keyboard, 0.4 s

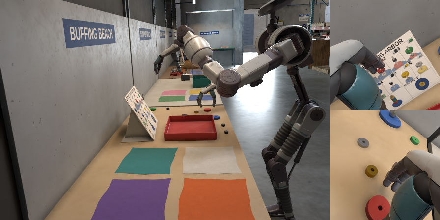R 301 532 2237, 1 100 1, -100 1 9, 75, tips 21 10 153, 29 106 155, 5 106 155. L 11 209 1861, 0 100 0, 100 0 -9, 119, tips 22 14 152, 30 -130 154, 6 -130 154. Base. Camera 586, -1 24 97, 100 5 0

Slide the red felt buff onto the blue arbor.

R> d2 f4
